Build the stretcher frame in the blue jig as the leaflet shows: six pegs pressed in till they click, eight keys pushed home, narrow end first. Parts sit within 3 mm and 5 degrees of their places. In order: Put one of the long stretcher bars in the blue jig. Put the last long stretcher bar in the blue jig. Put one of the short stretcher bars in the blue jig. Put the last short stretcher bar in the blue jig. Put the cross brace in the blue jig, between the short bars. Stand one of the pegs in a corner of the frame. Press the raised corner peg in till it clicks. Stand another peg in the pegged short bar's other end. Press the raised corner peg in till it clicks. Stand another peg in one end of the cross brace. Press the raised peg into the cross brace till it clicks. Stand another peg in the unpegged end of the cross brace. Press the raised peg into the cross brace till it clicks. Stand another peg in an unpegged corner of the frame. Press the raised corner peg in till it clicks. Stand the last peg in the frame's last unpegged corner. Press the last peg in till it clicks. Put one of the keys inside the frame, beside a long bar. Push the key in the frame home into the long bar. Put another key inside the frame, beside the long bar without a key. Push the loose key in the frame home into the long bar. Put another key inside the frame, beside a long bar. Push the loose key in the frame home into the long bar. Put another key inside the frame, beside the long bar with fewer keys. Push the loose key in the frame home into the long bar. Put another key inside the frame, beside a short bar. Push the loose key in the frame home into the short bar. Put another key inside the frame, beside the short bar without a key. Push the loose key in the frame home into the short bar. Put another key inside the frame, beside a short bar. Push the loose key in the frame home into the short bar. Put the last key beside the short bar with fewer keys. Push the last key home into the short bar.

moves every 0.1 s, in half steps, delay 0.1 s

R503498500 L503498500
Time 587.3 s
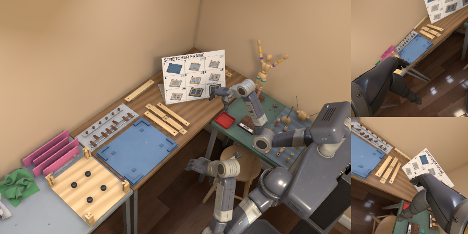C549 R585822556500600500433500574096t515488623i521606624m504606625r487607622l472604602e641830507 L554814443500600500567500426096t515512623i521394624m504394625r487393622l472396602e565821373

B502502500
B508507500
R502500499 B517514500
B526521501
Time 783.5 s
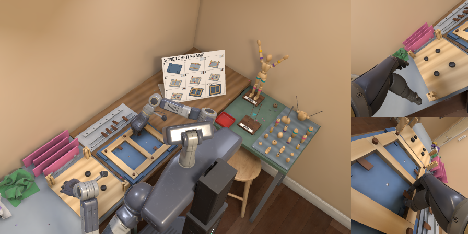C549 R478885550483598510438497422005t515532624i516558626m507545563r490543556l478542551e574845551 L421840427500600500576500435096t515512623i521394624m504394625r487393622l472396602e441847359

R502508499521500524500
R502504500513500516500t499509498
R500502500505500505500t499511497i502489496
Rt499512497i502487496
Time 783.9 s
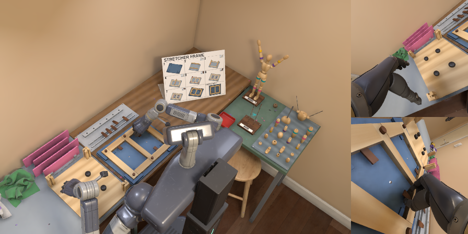C549 R478887550468592523438498422005t516532624i516559626m507545563r490543556l478542551e581850546 L422840427500600500576500435096t515512623i521394624m504394625r487393622l472396602e441847359

Rt499514496i502486495
Rt499512497i502489497
Rt500504499i501496499
R502498499t500499500i500501500
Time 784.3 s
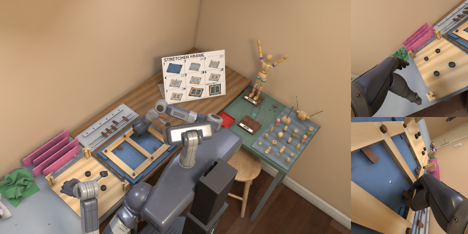C549 R478887550468592524438499422005t515532624i516558626m507545563r490543556l478542551e582850546 L422840427500600500576500435096t515512623i521394624m504394625r487393622l472396602e441847359

Rt500497500i499502500
Rt500496500i499503500
Rt500496500i499504500
Ri500506499m500501503r500500503l500499502
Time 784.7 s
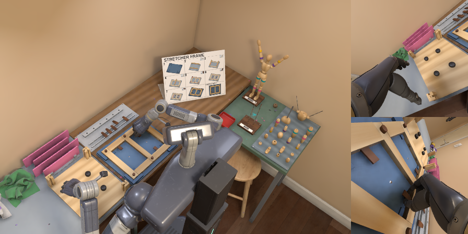C549 R478887550468592524438499422009t516529624i515561626m507545564r490543556l478542551e582850546 L421840427500600500576500435096t515512623i521394624m504394625r487393622l472396602e441847359

Rt499500500m500500505r500499504l500498505
Rt500501500m500499504r500498507l500499504
R500494498m500498507r500499504
R502486499r500501503l501500502
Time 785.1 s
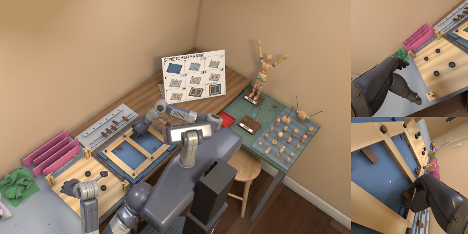C549 R478887550468592523438499422013t515527624i515566625m507545568r490541561l478540555e582850546 L421840427500600500576500435096t515512623i521394624m504394625r487393622l472396602e441847359

R505474495m499500505r500500502
R510468492500502498500r500500502l500500502
R525474492495504486500l500500502
R537488493490506473500r500500502
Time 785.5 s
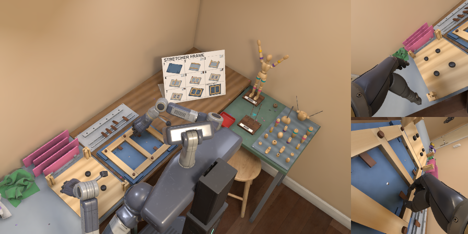C549 R479882549469592524438499422013t515528624i515567625m506543574r490541564l478540557e582848547 L421840427500600500576500435096t515512623i521394624m504394625r487393622l472396602e441847359

R538502497490506467500
R531508501489506468500r500499501e483466520
R516504500495502480500l501499501e486476515
R506500500500500494500e497490505
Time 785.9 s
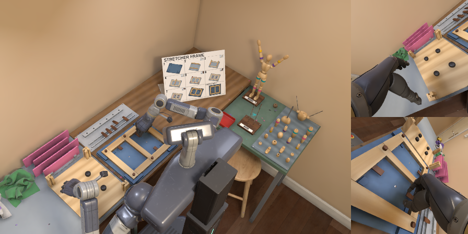C549 R487882549491598517435507425013t515528624i515567625m506544574r490541566l478540559e580841551 L421840427500600500576500435096t515512623i521394624m504394625r487393622l472396602e441847359

hold
hold
R500516500
R500530502498500501500
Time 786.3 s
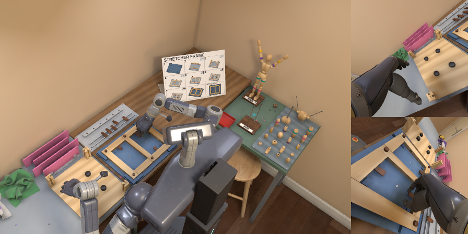C549 R488882549494598517435509425013t515528624i515567625m506544574r490540566l479539560e580840551 L422840427500600500576500435096t515512623i521394624m504394625r487393622l472396602e441847359

R495522505
R489508510
R487500511
R487498511
